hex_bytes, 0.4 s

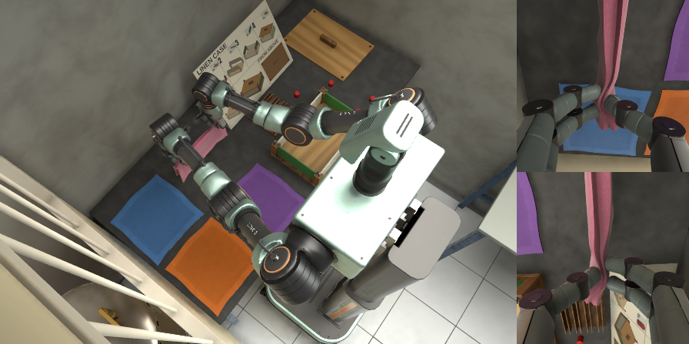R -188 1367 741, -1 100 1, -79 -1 62, 3, tips 0 -10 143, 12 10 144, -12 11 144. L -303 1368 603, -1 100 1, 79 2 -62, 1, tips 0 9 143, 12 -10 145, -12 -9 145. Base. Camera 2368, -2 93 38, 100 2 0

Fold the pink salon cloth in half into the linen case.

7FD8076FF800800800FFF8008008008008008008008008007FA7F86F8800800800FFF800800800800800800800800800800800800
